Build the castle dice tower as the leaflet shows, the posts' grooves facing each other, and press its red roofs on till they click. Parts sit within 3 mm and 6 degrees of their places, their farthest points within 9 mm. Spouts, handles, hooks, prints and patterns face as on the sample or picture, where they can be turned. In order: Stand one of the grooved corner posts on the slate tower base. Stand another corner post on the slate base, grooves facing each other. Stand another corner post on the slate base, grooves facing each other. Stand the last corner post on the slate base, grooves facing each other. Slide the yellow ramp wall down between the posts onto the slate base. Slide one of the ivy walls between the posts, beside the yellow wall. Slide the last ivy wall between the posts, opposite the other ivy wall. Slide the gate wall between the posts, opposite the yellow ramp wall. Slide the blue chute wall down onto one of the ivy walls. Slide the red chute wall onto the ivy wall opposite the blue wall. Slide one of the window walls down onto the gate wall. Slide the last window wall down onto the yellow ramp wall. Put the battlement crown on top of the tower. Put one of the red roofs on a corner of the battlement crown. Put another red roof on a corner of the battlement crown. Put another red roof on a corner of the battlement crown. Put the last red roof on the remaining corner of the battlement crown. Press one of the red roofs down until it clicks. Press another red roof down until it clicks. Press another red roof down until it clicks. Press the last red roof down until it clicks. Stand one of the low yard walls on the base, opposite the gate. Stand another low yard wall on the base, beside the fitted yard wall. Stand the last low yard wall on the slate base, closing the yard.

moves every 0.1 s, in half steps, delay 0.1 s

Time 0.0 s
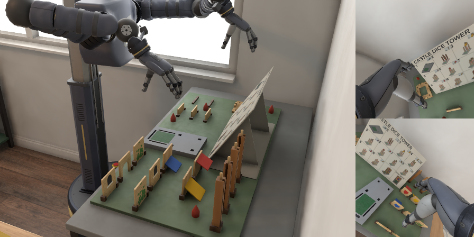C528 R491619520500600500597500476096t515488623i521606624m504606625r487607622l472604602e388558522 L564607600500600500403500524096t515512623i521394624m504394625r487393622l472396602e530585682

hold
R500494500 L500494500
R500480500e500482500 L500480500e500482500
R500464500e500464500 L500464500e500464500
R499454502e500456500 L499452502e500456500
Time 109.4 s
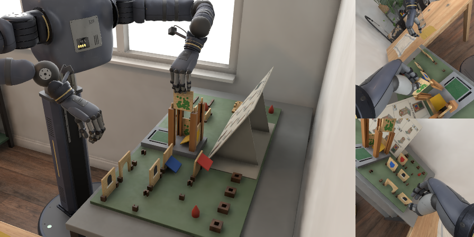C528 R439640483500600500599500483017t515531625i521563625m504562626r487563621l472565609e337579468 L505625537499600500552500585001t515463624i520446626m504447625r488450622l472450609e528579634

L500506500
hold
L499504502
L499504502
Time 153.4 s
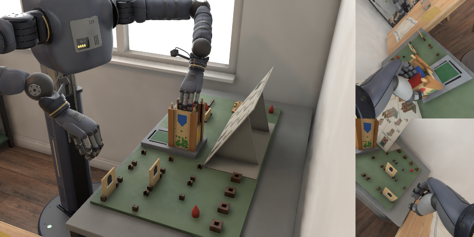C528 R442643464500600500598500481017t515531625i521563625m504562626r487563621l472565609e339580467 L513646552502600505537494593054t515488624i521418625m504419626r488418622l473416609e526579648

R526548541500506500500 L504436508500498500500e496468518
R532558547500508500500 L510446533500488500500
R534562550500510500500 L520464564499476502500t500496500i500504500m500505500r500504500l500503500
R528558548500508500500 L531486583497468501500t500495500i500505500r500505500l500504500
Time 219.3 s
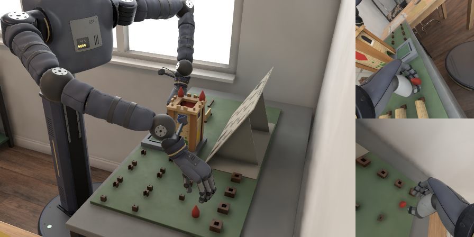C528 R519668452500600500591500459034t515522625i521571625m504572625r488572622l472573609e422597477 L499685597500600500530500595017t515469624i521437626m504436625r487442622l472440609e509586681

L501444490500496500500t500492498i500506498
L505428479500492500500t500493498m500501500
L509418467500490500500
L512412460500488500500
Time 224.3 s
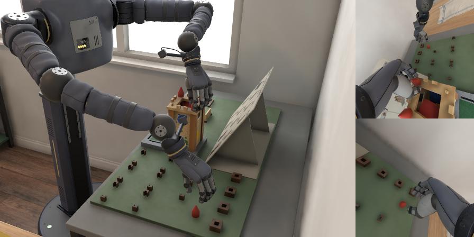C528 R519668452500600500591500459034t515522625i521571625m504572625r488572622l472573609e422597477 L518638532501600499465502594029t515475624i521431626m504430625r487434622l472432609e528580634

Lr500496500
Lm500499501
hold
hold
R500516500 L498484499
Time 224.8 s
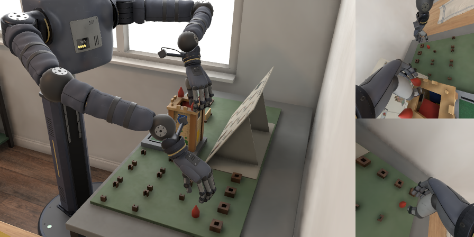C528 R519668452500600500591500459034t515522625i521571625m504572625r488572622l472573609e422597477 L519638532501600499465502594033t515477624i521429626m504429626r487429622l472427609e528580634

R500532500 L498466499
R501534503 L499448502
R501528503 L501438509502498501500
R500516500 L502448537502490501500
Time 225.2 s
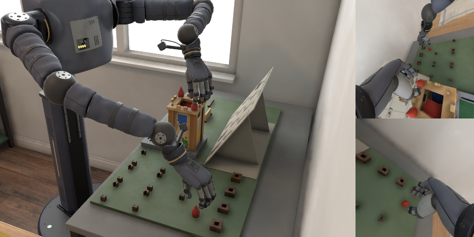C528 R520674453500600500591500459034t515522625i521571625m504572625r488572622l472573609e423601480 L519627533501600499464501593033t515477624i521429626m504429626r487429622l472427609e528575635

L504468569500482500500t500495500i500505500m500505500r500505500l500504500e492484565
L504490592500478500500m500506500l500505500e486492584
L505506601499476502500t500495500i500506500m500506500r500505500l500505500e479504592
L507524597501476503500t500496500i500505500m500505500r500505500l500505500e474512588
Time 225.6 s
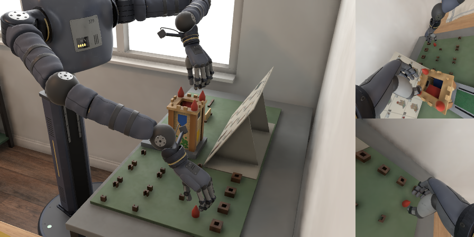C528 R519675453500600500591500459034t515522625i521571625m504572625r488572622l472573609e424601481 L519624552501600499450502586023t515472624i521434626m504434626r487434622l472431609e525574653

L505538590502476501500t500497499i500503499m500502499
L503554584502478501500t501489497i499506498m500504498
L505562578502480501500t500499500i500502500m500502500
L505568578502480501500t500494499i500504500m500503500
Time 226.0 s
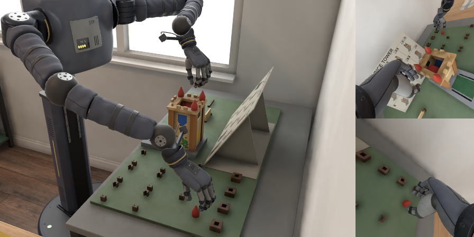C528 R519675452500600500591500459034t515522625i521571625m504572625r488572622l472573609e423601480 L520637573501600500434501575012t516466623i521440625m504439625r487437622l472435609e517579670

L503568577500480500500t501491497i500506498m500503499
L503568577500480500500t499503501i500497500m500499500
L503568577502480501500i500495501
L503568577502480501500m500497501
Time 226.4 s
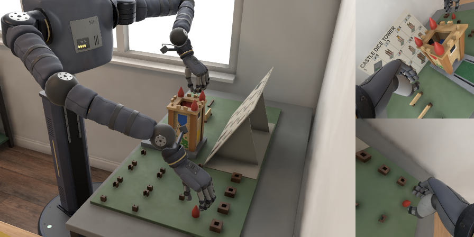C528 R519675453500600500591500459034t515522625i521571625m504572625r488572622l472573609e423601480 L521651588500600500424500565012t515466624i521439625m504439625r487437622l472435609e508581683

L504566575500482500500t500503501
L506562570500482500500
L504554563500484500500
L501538545500488500500
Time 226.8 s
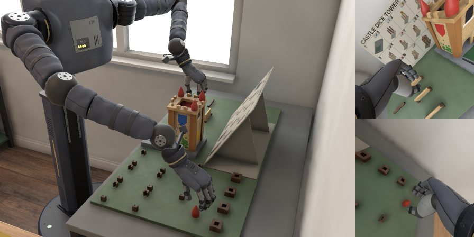C528 R519675453500600500591500459034t515522625i521571625m504572625r488572622l472573609e423601480 L521664604500600500416500555016t515469624i521438625m504438625r487437622l472435609e500581690

L502524526
L501512511502498501500
hold
hold
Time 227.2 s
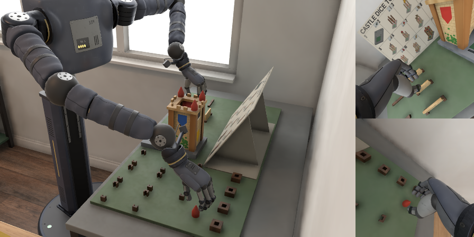C528 R519675453500600500591500459034t515522625i521571625m504572625r488572622l472573609e423601480 L521668607500600500415499552016t515469625i521438625m504438625r487437622l472435609e499580691

hold
hold
R500512500
R500526500
R499536502
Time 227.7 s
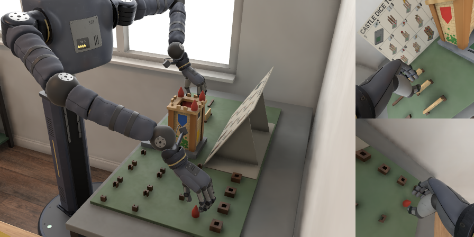C528 R519678453500600500591500459034t515522625i521571625m504572625r488572622l472573609e424603481 L521668607500600500415500552016t515469625i521438625m504438625r487437622l472435609e499580691

R498538499
R500534500
R500524500
R500514500
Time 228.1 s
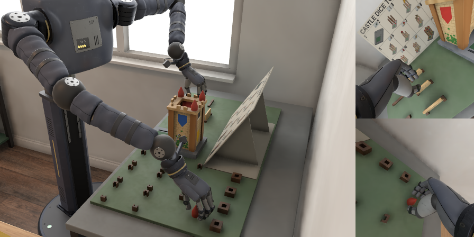C528 R519685453500600500591500460034t515522625i521571625m504572625r488572622l472573609e427608486 L521668607500600500415500552016t515469625i521438625m504438625r487437622l472435609e499580691

hold
hold
Rt500506500i500496500m500496500r500496500l500496500
Rt500507500m500495500r500495500l500495500
Rt500507500i500495500m500495500r500495500l500495500
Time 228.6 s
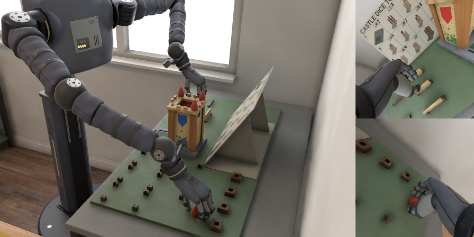C528 R519686453500600500591500459029t515525625i521569625m504569625r488570622l472571610e427608486 L521668607500600500415500552016t515469625i521438625m504438625r487437622l472435609e499580691

Rt500505500i500495500m500495500r500495500l501494500
Ri500495500m500495500r500496500
Rt500504499i500498500m500499500r500497500
Rt501512496i500496499m500498499r500496500l500497500
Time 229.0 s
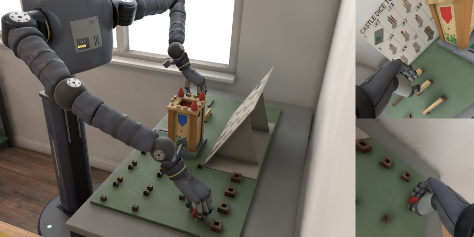C528 R519686453500600500591500459019t515530625i521564626m504564626r488563622l473564609e427608486 L521668607500600500415500552016t515469625i521438625m504438625r487437622l472435609e499580691

Rt501517494i500494498m500497498
Rt501512496i500494498
Rt500509498i500492498m500495499r500498500l500498500
hold
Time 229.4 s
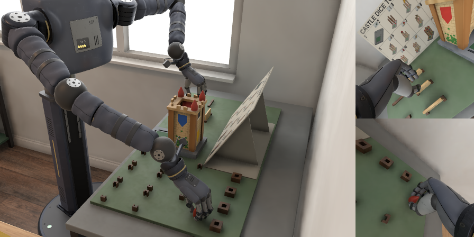C528 R519686453500600500591500459016t516534624i521565625m504565625r488560622l473562609e427608486 L521668607500600500415500552016t515469625i521438625m504438625r487437622l472435609e499580691

Rt500510497m500495498
Rt500510497i499494498
R499498502t500506498i499496499m501498499
R499484502500498500500t500505498i499497499
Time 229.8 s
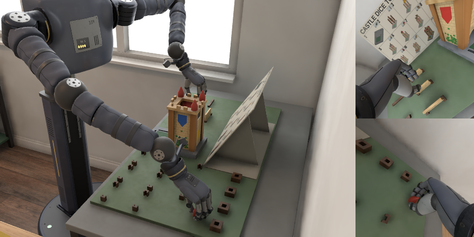C528 R519686453500600500591500459017t515533624i521564625m504564625r488559622l473561609e427608486 L521668607500600500415499552016t515469625i521438625m504438625r487437622l472435609e499580691

R499466504t500505499
R495448521500492500500t500506499i500496499m500497499
R489438545500484500500t501509498i500495499e459454452
R484438566501478498500e457452453
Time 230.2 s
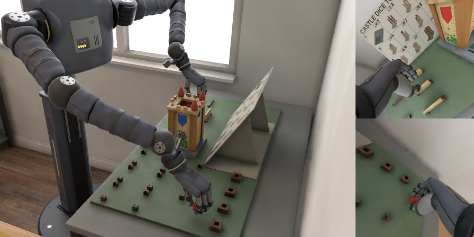C528 R519677456500600500593500464017t515532624i521564625m504564625r488559622l473561609e421601478 L522668607500600500415499552016t515469625i521438625m504438625r487437622l472435609e499580691

R480442582502474501500t500507498
R480446588502472501500t500506498i500496499
R482446589500472500500t500505499i500497499
R481446591500472500500
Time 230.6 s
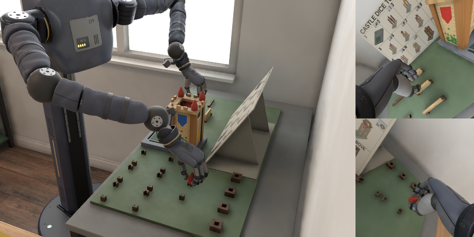C528 R514663476501600499599499485017t515532624i521564625m504564625r488559622l473561609e413593471 L521668607500600500415499552016t515469625i521438625m504438625r487437622l472435609e499580691

R481444591502472501500t500505499m500498499e487468487
R480446590502470501500e491468490
R480446588502470501500e496472494
R482446589501470503500e505470498
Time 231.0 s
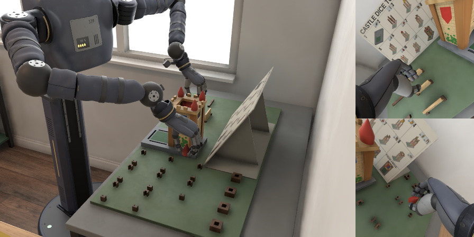C528 R510653494501600500600499505018t515532625i521564625m504564625r488559622l473561609e410587468 L521667607500600500415500552016t515469625i521438625m504438625r487437622l472435609e500579691

R482446589499472502500
R481446591500472500500
R481444591503470499500
R480450590502470501500
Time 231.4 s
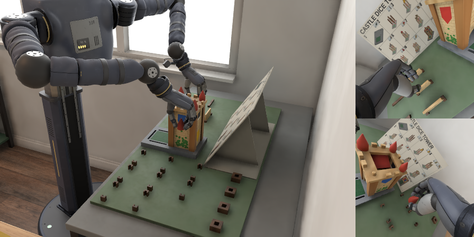C528 R505640514501600499596500527018t515532625i521564625m504564625r488559622l473561609e412581469 L521667607500600500415500552016t515469625i521438625m504438625r487437622l472435609e499581691

R480454588500472500500
R481468586499472502500e527480514
R483482581502474501500e528488518
R487494561502480501500e523494514
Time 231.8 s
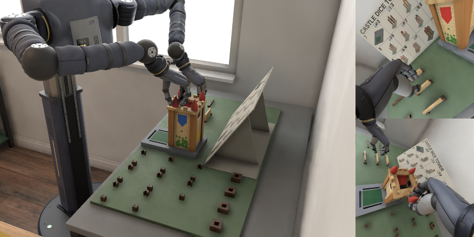C528 R500631535501600500587500549018t515532625i521564625m504564625r488559622l473561609e418577472 L521667607500600500415500552016t515469625i521438625m504438625r487437622l472435609e499580691

R492500535500488500500
R497500514
R499500504
hold
